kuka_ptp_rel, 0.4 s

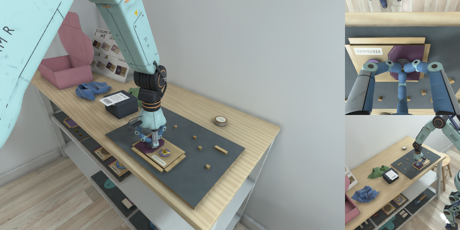R joints 0 32 110 0 31 -41, 450 -1 33, 0 0 -100, 76 65 0, 5, tips 0 -10 132, 10 6 132, -9 5 132. Torso joints 274. Base. Camera 3 -250 483, 78 31 -54, 39 -92 3

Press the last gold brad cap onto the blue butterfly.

PTP_REL {A1 0.04, A2 -1.06, A3 0.13, A4 0.01, A5 0.93, A6 -0.04}
GRIP(17.1)
SET_thumb({thumb_x 0.0, thumb_y -15.8, thumb_z 3.8})
SET_index({index_x 16.1, index_y 11.1, index_z 6.3})
SET_middle({middle_x -16.0, middle_y 9.5, middle_z 5.7})
